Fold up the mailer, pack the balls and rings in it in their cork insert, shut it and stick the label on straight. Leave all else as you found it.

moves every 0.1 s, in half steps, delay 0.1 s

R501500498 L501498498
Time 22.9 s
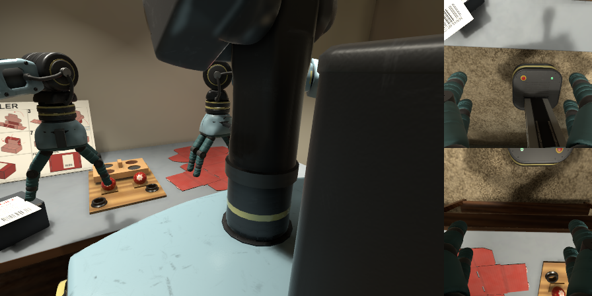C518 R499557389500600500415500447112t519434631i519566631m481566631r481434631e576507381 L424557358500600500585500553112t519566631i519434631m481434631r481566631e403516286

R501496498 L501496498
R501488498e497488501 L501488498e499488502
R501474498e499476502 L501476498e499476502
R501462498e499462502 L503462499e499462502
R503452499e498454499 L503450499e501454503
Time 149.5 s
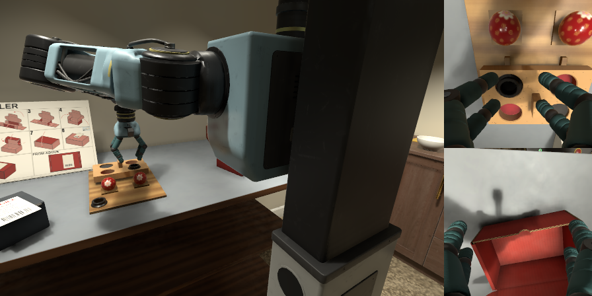C518 R549559473500600500416500446112t519434631i519566631m481566631r481434631e624497459 L419574444498600503413500451046t519531631i519470631m481470631r481531631e417499370

L483500385t499500500
L484500383
L484502383
L486500384
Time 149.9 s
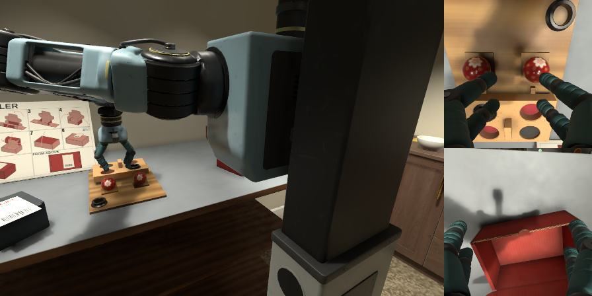C518 R548559473500600500416500446112t519434631i519566631m481566631r481434631e623497459 L416573424498600504413500451047t518531631i519468631m481469631r481531631e413499350

L485504386
L487518397
L490532415
L495528446
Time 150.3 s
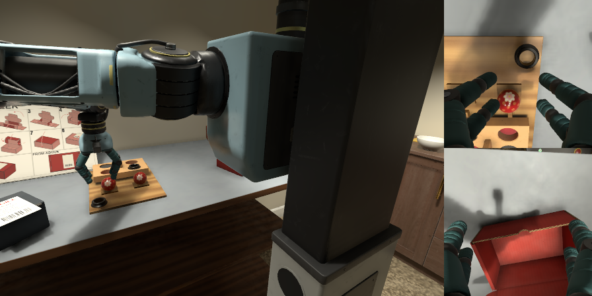C518 R549559473500600500416500446112t519434631i519566631m481566631r481434631e623497459 L413575405498600504413500451047t518531631i519468631m481469631r481531631e414503330

L498514474
hold
hold
hold
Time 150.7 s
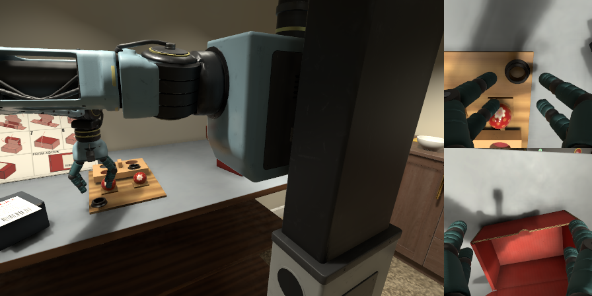C518 R548559473500600500416500446112t519434631i519566631m481566631r481434631e623497459 L412578400498600503413500452047t518531631i519468631m481469631r481531631e416505324

hold
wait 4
L504540495t500501500i500499500m500498500r500501500
L506576494
L506580496
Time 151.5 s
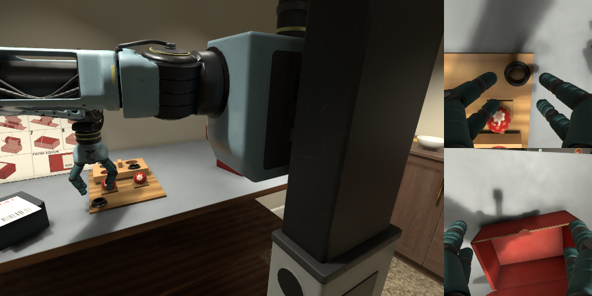C518 R549559473500600500416500446112t519434631i519566631m481566631r481434631e623497459 L413582400498600503413500451047t518532631i519468631m481469631r481532631e415505324

L503554497
L503526499503500499500
hold
hold
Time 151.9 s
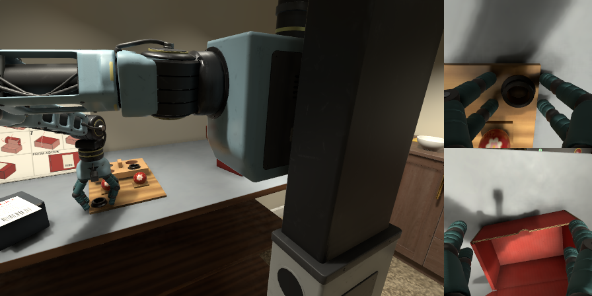C518 R548559473500600500416500446112t519434631i519566631m481566631r481434631e623497459 L413591399499600503413500451048t518532631i519468631m481468631r481532631e415507327

hold
hold
Lt500488500i500512500m500512500r500488500
hold
Lt500488500i500512500m500512500r500488500
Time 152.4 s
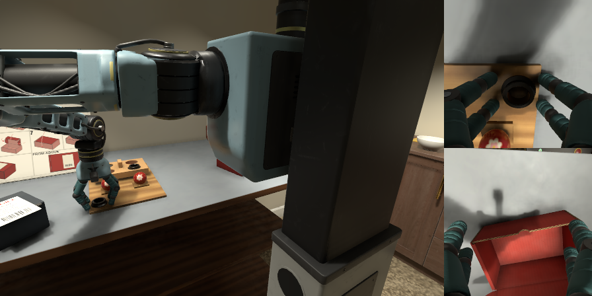C518 R548559473500600500416500446112t519434631i519566631m481566631r481434631e623497459 L413591399499600504413501451040t518527631i519472631m481472631r481528632e415507327

Lt500497500i500512500m500512500r500489500
Lt500497499i500506498m500506498r500494498
Lt500492498i500512496m500512496r500488496
L501500498t500487496i500517493m500516493r500482492
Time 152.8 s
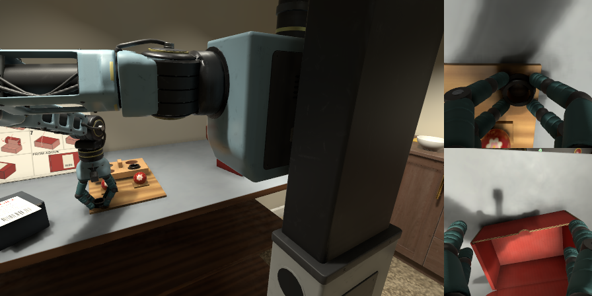C518 R548559473500600500416500446112t519434631i519566631m481566631r481434631e623497459 L413591399499600504413501451022t518520631i519482631m481483631r481518631e415507327

hold
L501478498t500492497i500513495m500512495r500487495
L500438500t500495498i500510496m500509497r500491497
L495412515
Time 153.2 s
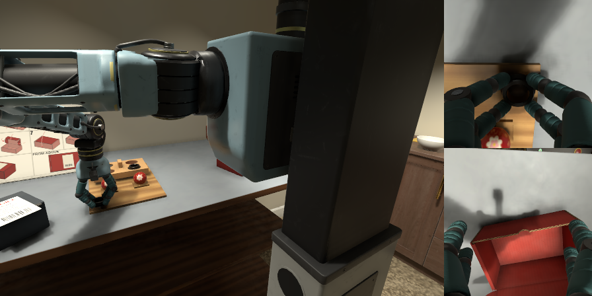C518 R548559473500600500416500446112t519434631i519566631m481566631r481434631e623497459 L413589399499600503413501451017t519517630i519483630m481484630r481516630e415507326

L486412542t500494498i500511495m500510496r500490496
L475436570t500493497i500513495m500512495r500487495
L468466593t500491497i500515494m500514494r500486494
L463488606r500485494e487476611
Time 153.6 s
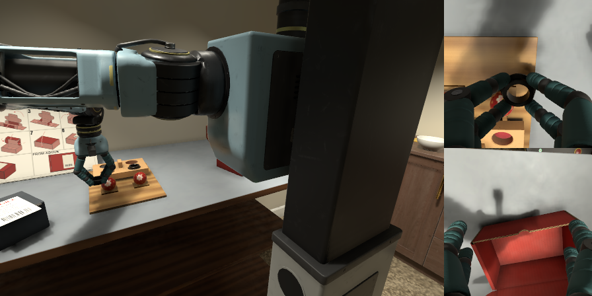C518 R549559473500600500416500446112t519434631i519566631m481566631r481434631e623496459 L410576408499600503413501451017t519517630i519484630m481484630r481516630e414504329

L462496610i500515494
L460498609t499492497
L461498607
L463498608
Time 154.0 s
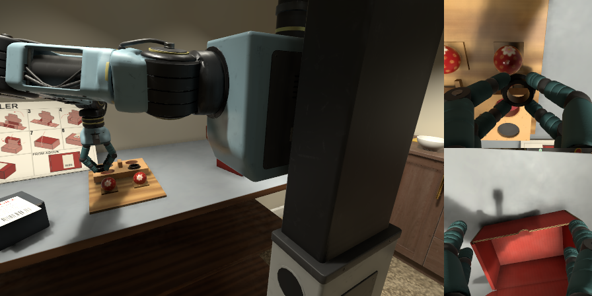C518 R548559473500600500416500446112t519434631i519566631m481566631r481434631e623496459 L403575427500600503413501451016t519516630i519484630m481485630r481516630e413501349

L462498610501500503500
L461502607
L462510603
L472512579
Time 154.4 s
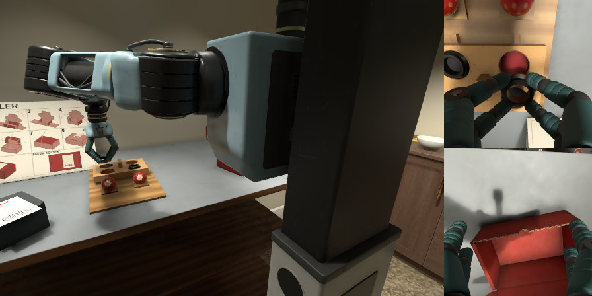C518 R548559473500600500416500446112t519434631i519566631m481566631r481434631e623496459 L395575447500600502413501452016t519516630i519484630m481485630r481516630e418503371

L486508544
hold
Lt499494498i501512495m501511496r501488495
Lt499495499i501510497m501508498r501490497
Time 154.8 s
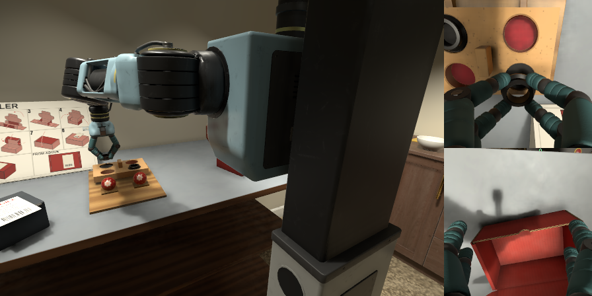C518 R549559473500600500416500446112t519434631i519566631m481566631r481434631e624496459 L393577455499600503413501452016t519516630i519484630m481485630r481516630e425507385

Li501510497r501490497
Li501510497m501509497r501490497
L501502498i501510496m501509496r501490496
L502518494
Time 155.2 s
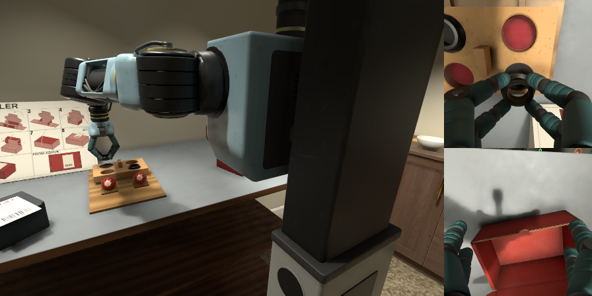C518 R549559473500600500416500446112t519434631i519566631m481566631r481434631e624496459 L392577455499600503413500451017t519517630i519483630m481484630r481516631e425507385

L502534494499498502500
L502540494
L501532496
L501518496502500501500
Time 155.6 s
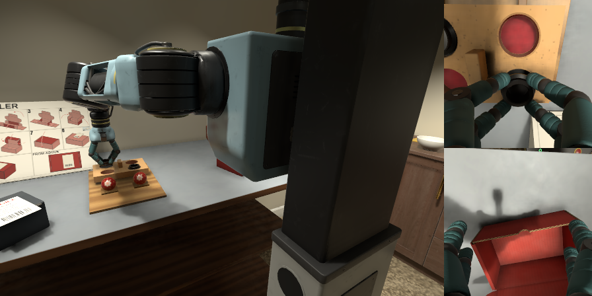C518 R549559473500600500416500446112t519434631i519566631m481566631r481434631e624496459 L392582455498600503413500451017t519517630i519484630m481484630r481516630e426510385

hold
hold
Lt499493498i501511496m501511497r501488496
Lt499492497i501513495m501512496r501487495
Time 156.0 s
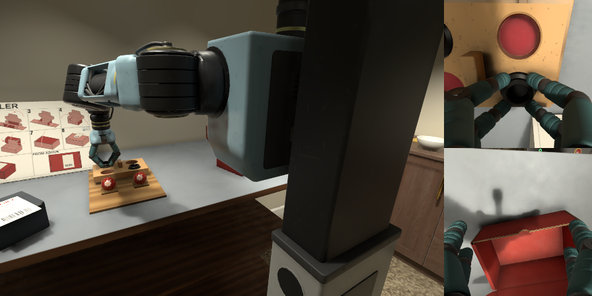C518 R549559473500600500416500446112t519434631i519566631m481566631r481434631e624496459 L393584455498600503413500451017t519517630i519484630m481484630r481516630e426511385

Lt500494497i501511496m501510496r501489496
L501498498t500498499i500504499m500503499r500496499
L501494498t500501500i500499500m500499500r500501500
L501484498t500503501i500496500m500497500r500503500
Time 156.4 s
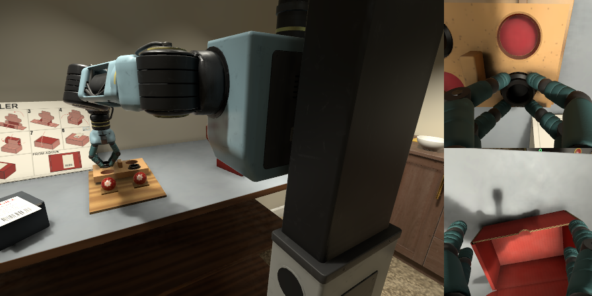C518 R549559473500600500416500446112t519434631i519566631m481566631r481434631e624496459 L393584455498600503413500451018t519517630i519483630m481484630r481517631e426511385

L504472495t500505501i500495500m500495500r500505500
L516454489t500514500i500486500m500486500r500514500
L537442478t500513500
L560454465t500509500i500491500r500510500
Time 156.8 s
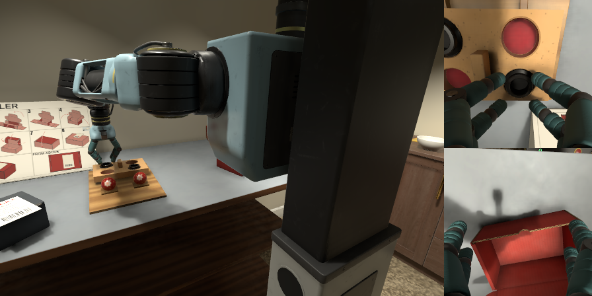C518 R549559473500600500416500446112t519434631i519566631m481566631r481434631e624496459 L394578454498600503413500451035t519526631i519475630m481476630r481524631e424508383

L581476453i500496500m500496500r500504500e467460432
L595492449i500499501m500499501
L600498446501500498500
L600500446
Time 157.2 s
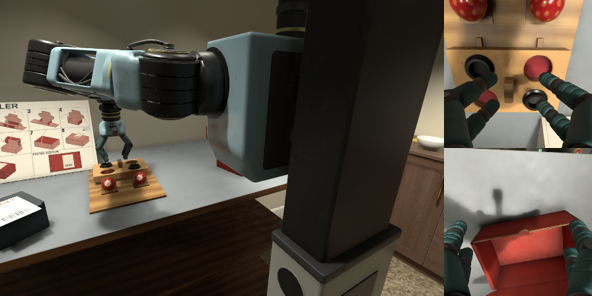C518 R549559473500600500416500446112t519434631i519566631m481566631r481434631e624497459 L408574447497600504413499451047t519531631i519469631m481469631r481531631e418501371

L598500446501500498500
L598500446
L593500448
L564500464
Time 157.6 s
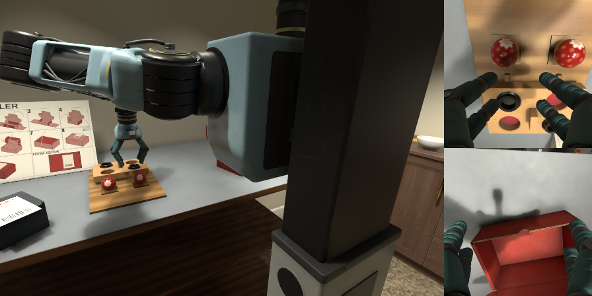C518 R549559473500600500416500446112t519434631i519566631m481566631r481434631e623497459 L425574437497600505413500451047t519531631i519469631m481469631r481531631e415498362

L533498481
hold
hold
L501500498
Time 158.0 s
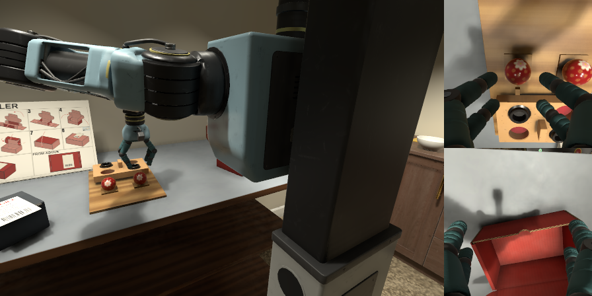C518 R549559473500600500416500446112t519434631i519566631m481566631r481434631e623497459 L432574434497600505413500451047t519531631i519469631m481469631r481531631e414498360

L501506498t500501500i500499500m500498500r500501500
L501542496
L504576495
L504578495r500501500
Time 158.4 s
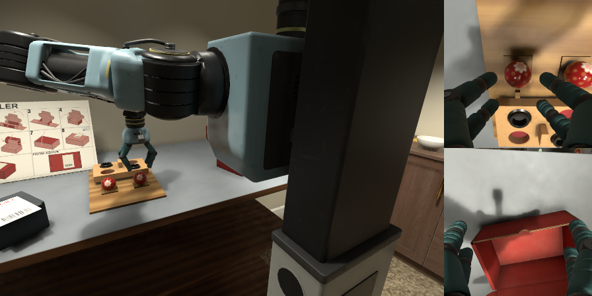C518 R549559473500600500416500446112t519434631i519566631m481566631r481434631e623497459 L432578434498600504413500451048t519532631i519468631m481468631r481531631e414499361

L501556496
L501526496
L501510496
hold
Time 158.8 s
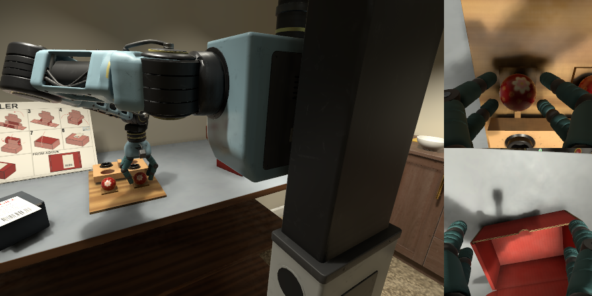C518 R549559473500600500416500446112t519434631i519566631m481566631r481434631e623497459 L432588434498600504413500451048t519532631i519468631m481468631r481532631e415503363

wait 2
Lt500488500i500512500m500512500r500488500
hold
Lt500488500i500513500m500512500r500488500
Lt500490500i500508500m500512500r500489500
